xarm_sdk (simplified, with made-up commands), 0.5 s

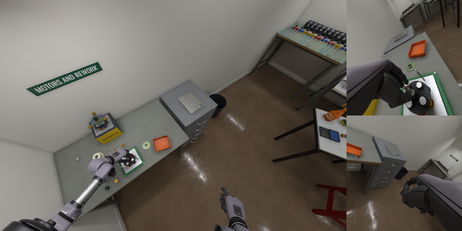R 231 -250 246, 0 0 -100, 100 0 0, 0, tips 32 78 94, 26 110 121, 5 41 64, -11 37 59, -27 36 54. L 280 394 116, 0 0 -100, -97 25 0, 19, tips 15 -30 124, 22 -64 126, 5 -64 126, -11 -40 66, -27 -37 59. Base. Camera 223 21 1019, 47 15 -87, 31 -95 0
right.set_servo_cartesian([231.1, -250.3, 246.3, -179.9, 0.1, 90.1])
right.set_gripper_position(0)
right.move_thumb(32.5, 78.2, 94.3)
right.move_index(26.5, 110.1, 121.2)
right.move_middle(5.0, 40.7, 63.7)
right.move_ring(-11.2, 37.4, 58.7)
right.move_little(-26.9, 36.3, 54.3)
left.set_servo_cartesian([280.4, 393.6, 115.6, -179.9, 0.0, -104.2])
left.set_gripper_position(169)
left.move_thumb(15.0, -29.9, 124.1)
left.move_index(22.0, -64.0, 125.6)
left.move_middle(5.0, -64.0, 125.5)
left.move_ring(-11.3, -39.9, 65.8)
left.move_little(-27.0, -37.4, 59.4)
base.move(0.0, 0.0, 0.0)

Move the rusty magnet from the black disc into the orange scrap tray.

right.move_thumb(32.4, 78.1, 94.3)
right.move_index(26.5, 110.0, 120.8)
right.move_middle(5.0, 40.1, 64.1)
right.move_ring(-11.1, 37.9, 58.4)
right.move_little(-26.6, 36.3, 54.2)
left.set_servo_cartesian([280.8, 393.2, 136.6, -179.9, 0.0, -104.2])
left.set_gripper_position(170)
left.move_thumb(14.6, -29.6, 123.9)
left.move_index(22.1, -63.9, 125.6)
left.move_middle(5.0, -64.6, 125.5)
left.move_ring(-11.7, -40.2, 65.3)
left.move_little(-27.3, -37.1, 59.1)
